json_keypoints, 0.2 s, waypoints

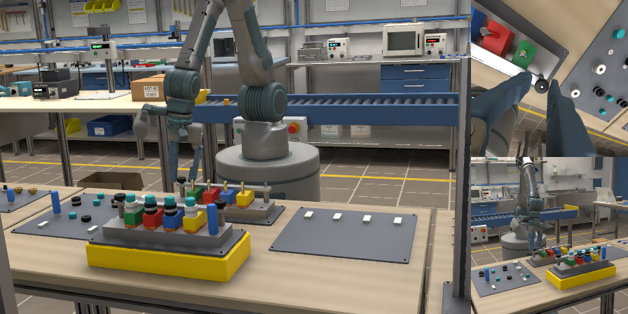R 400 -185 83, 1 -15 -99, 10 -98 15, 32. Base. Camera 1765 273 496, -95 -20 -25, -19 98 -6
{"arm": {"points": [399.1, -166.7, 201.5, 397.8, -159.6, 78.9, 403.1, -210.8, 86.9]}, "base": [0.0, 0.0, 0.000]}

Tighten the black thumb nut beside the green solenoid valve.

{"arm": {"points": [397.2, -168.1, 201.3, 394.2, -161.3, 78.7, 410.5, -210.1, 86.7]}, "base": [-0.1, 0.0, 0.000]}
